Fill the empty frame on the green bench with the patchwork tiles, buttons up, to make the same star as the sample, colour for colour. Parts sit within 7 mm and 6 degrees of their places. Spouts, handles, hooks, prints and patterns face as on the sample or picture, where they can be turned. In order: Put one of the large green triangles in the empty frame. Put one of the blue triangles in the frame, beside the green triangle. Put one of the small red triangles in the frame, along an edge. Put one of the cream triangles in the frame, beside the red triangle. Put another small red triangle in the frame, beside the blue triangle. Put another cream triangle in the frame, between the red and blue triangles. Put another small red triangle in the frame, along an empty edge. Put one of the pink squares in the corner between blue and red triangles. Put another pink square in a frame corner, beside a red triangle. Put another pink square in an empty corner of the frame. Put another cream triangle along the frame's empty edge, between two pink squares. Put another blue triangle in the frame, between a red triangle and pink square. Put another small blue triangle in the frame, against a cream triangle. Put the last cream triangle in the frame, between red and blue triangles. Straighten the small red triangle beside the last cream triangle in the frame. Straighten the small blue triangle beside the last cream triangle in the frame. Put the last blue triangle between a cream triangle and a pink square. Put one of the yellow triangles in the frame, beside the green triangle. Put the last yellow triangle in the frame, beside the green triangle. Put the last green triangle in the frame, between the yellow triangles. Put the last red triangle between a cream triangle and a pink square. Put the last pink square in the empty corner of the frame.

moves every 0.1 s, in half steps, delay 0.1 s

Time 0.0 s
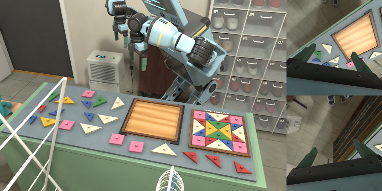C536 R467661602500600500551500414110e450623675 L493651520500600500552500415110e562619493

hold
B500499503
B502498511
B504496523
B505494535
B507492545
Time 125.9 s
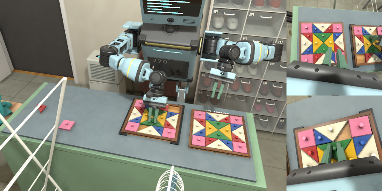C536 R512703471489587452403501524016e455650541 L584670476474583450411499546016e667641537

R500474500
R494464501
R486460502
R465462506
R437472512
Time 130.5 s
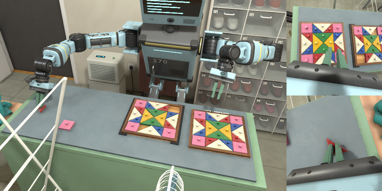C536 R366703500487587453404501530008e401658597 L584670476474583450411499546016e667641537

R500498500500500500497
R500488500
R500472500
R504462498
R514458495500496500500
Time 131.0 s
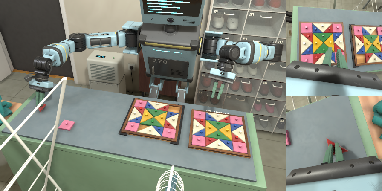C536 R366699500487587453404501530008e401656597 L584670476474583450411499546016e667641537

R533460490500488500500
R558468484500480500500
R585480478500474500500
R605490472500466500500
R614498469500462500500e503494487
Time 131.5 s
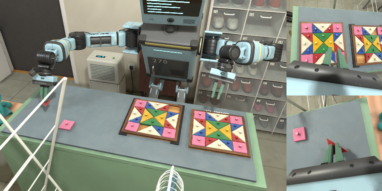C536 R381691496494587451401501513008e402654596 L584670476474583450411499546016e667641537

R617502469501462498500e506490482
R620500469500462497500
R617500469498462499500
R617502469500462500500
R617500469501462498500
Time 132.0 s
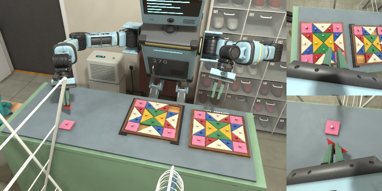C536 R412691487512587452402501478008e404653589 L584670476474583450411499546016e667641537

R616500471501462498500
R616500471500462500500
R616500471500462500500e531492443
R616500471500462500500
R616500471500462500500
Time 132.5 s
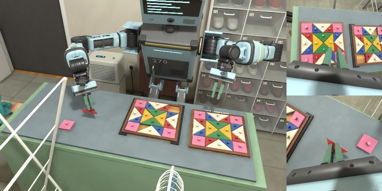C536 R443691479528587460416501445007e412653574 L584670476474583450411499546016e667640537

R618502472501462498500
R616500471498462499500
R615500472498462499500
R618504472500462500500
R616508471500462500500
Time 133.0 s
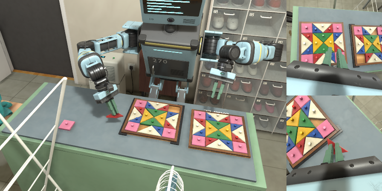C536 R475691472540587472441501419007e427654557 L584670476474583450411499546016e667640537

R612512473500464500500
R602512475500468500500
R580510481500474500500
R553510487500482500500
R528506494500490500500
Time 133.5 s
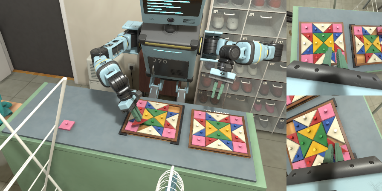C536 R501694465547587485467502406007e447656544 L584670476474583450411499546016e667640537

R510502497
hold
hold
hold
R499512502498494499500
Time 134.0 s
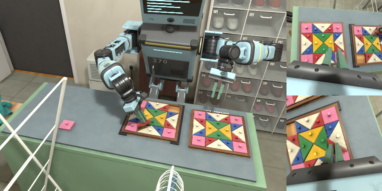C536 R503694465547587486470502405007e448656543 L584670476474583450411499546016e667640537

R499524502498486499500
R499528502498490499500
R502526501
R500520500
R500514500
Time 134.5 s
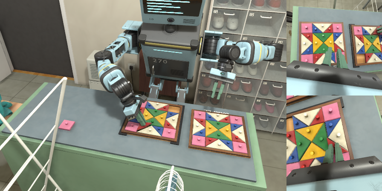C536 R503700465549587488476501403007e448660543 L584670476474583450411499546016e667640537

R500510500
hold
hold
R500500500500498500508
hold
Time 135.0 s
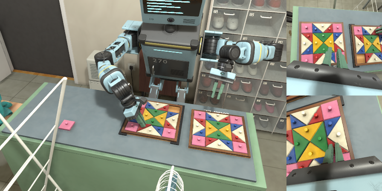C536 R503701465549587488476501403007e448660543 L584670476474583450411499546016e667640537

R500500500500500500500
hold
hold
R500498500
R500488500
R500476500
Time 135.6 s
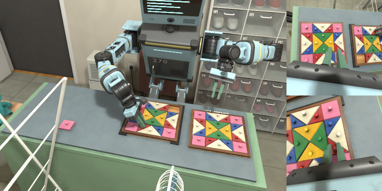C536 R503701465549587489476501403015e448660543 L584670476474583450411499546016e667640537

R496466499500502500500e497476500
R486462499500508500500e489472504
R464464500500518500500
R437470500500532500500
R407484499500548500500
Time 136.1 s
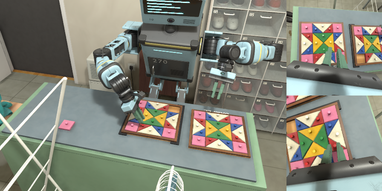C536 R498692465547587484467501406015e442654546 L584670476474583450411499546016e667641537

R386492501500558500500
R378498502500564500500
R373500501500566500500
R375500502500566500500
R372500502500566500500
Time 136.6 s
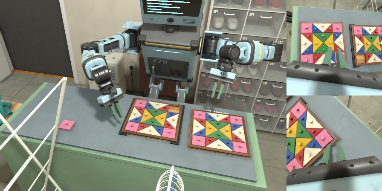C536 R466691465531587461422501438015e423652560 L584670476474583450411499546016e667641537

R372500502500566500500e461484544
R372502502500566500500
R374506504500566500500
R372514505500566500500
R378522504499562502500
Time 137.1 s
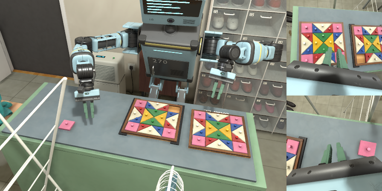C536 R432692466504587451400501494015e416650569 L584670476474583450411499546016e667641537

R386528503500558503500
R409526503502548501500
R440518502500532500500
R469510501500516500500
R489504501
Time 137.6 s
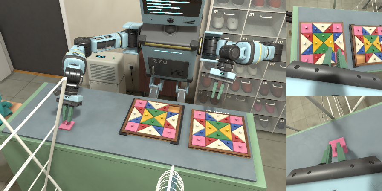C536 R408698467483587454407501536015e415652569 L584670476474583450411499546016e667641537

Re501492498
hold
R501498498499500502500
R500500500
hold
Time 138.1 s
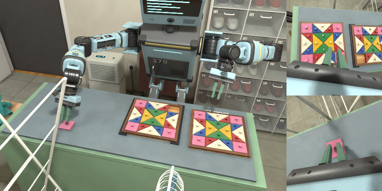C536 R408698467482587454407500537015e415651569 L584670476474583450411499546016e667641537

R499504502500500500508
R500512503
R500520503
R500520500
R500516500
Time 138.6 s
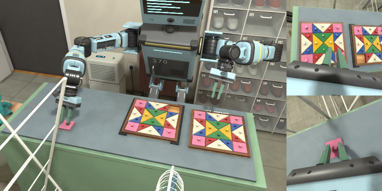C536 R408701467482587454407500537023e415652570 L584670476474583450411499546016e667641537

R500512500
R500508500
hold
hold
hold
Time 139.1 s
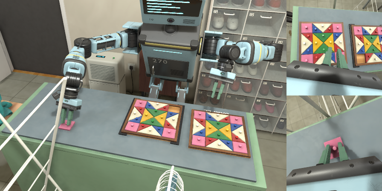C536 R408703467482587454407500537023e415653570 L584670476474583450411499546016e667641537

R500500500500500497486
hold
R500500500500500500500
hold
hold
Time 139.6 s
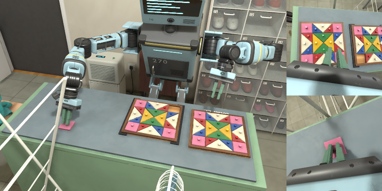C536 R408703467483587454407501537011e415653570 L584670476474583450411499546016e667641537

R500496500500500500497
R500486500
R500472500
R504462501
R513456503
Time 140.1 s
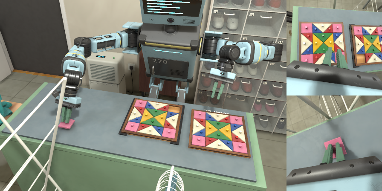C536 R408698467483587454407501537011e415651570 L584670476474583450411499546016e667641537

R535458507
R565468514
R591480520
R612492525e504482498
R623498527e509478495
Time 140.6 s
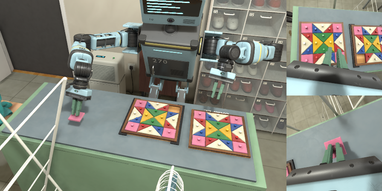C536 R427691472482587454407501537011e415646571 L584670476474583450411499546016e667641537

R625500528
R628500528
R625500528500500497500
R625500528
R625500528e545482459
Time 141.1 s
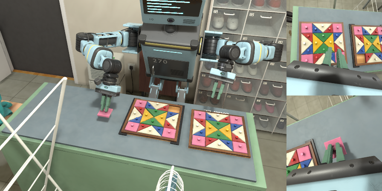C536 R460691479482587453407501537011e421643564 L584670476474583450411499546016e667641537

R628500528e553480455
R626500529e559484452
R625500528e568484451
R626500529e575484452
R625500528e581486454
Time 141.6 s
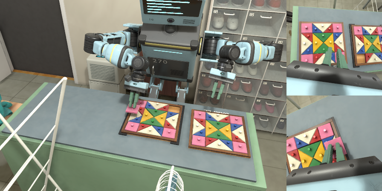C536 R494691487482587454407501537011e438638552 L584670476474583450411499546016e667641537

R625502528e587492456
R625504528e595494459
R625508528e598498464
R620510527e600498471
R610512527500500497500
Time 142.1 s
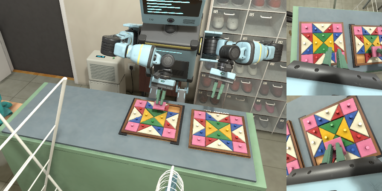C536 R528692494482587454407501538011e464636541 L584670476474583450411499546016e667641537

R587510522
R557508514
R531506506500500500500
hold
hold
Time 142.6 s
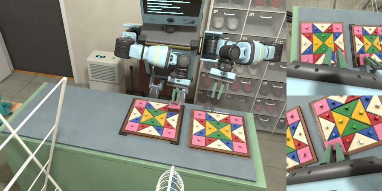C536 R542694498482587454407501538011e476638539 L584670476474583450411499546016e667641537

R498500499
hold
R497506500
R494518501
R494528501499500502500
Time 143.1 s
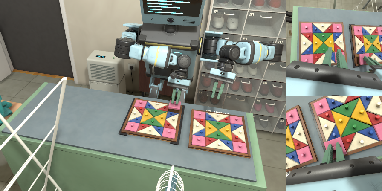C536 R541696498483587454407501538011e476639539 L584670476474583450411499546016e667641537

R497530500
R500526500
R500520500
R499512502
hold
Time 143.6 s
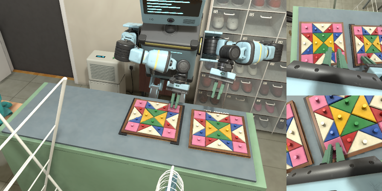C536 R541702498482587453407501538011e476642538 L584670476474583450411499546016e667641537

R500500500
hold
hold
R500500500500500500505
hold
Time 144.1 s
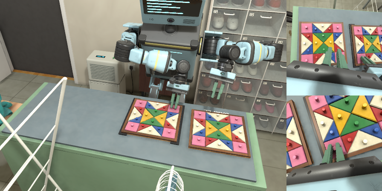C536 R541702498482587453407501538013e476642538 L584670476474583450411499546016e667641537

hold
hold
R500498500
R500494500
R500472500
R500442500
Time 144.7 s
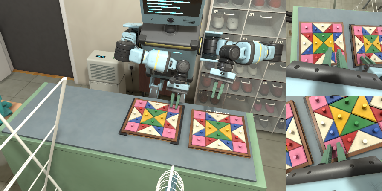C536 R541701498482587453407501538016e476640538 L584670476474583450411499546016e667641537

R496418499
R487408500500498500500
R467414500499494502500
R442432500496490502500e436460524
R416458501494484501500
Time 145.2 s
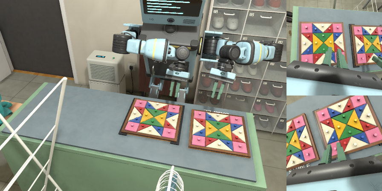C536 R536680498483586452406501535016e468630543 L584670476474583450411499546016e667641537

R396480501493480502500
R386496501493478502500
R385502502493478502500
R385502502493478502500
R382500502493478502500e387522575
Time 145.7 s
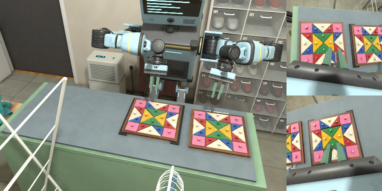C536 R507676498492582444401501516016e435633555 L584670476473583450411499546016e667641537

R382498502493480502500e391526585
R383498501492480501500e402532591
R388502502493480500500
R398500502494480501500
R418500502496484502500
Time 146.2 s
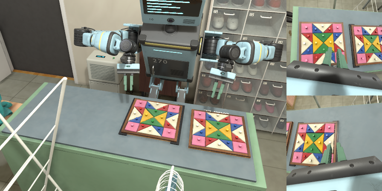C536 R477676499503578438400501497016e411641579 L584670476474583450411499546016e667641537

R446500501497490500500
R472500501
R488500499500498500500
hold
hold
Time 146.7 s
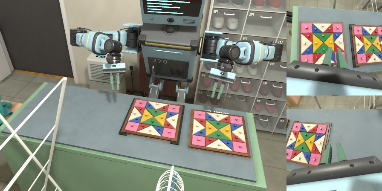C536 R466675499507577437401501489016e407644586 L584670476474583450411499546016e667641537

hold
hold
hold
hold
hold
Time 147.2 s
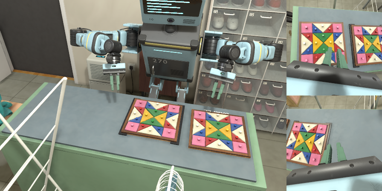C536 R467676499507577437401501489016e407644586 L584670476474583450411499546016e667641537

hold
hold
hold
hold
hold
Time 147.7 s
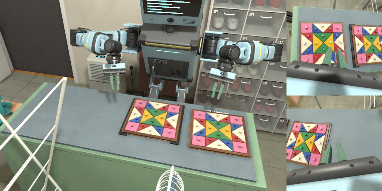C536 R467676499507577437401501489016e407644586 L584670476474583450411499546016e667641537

done
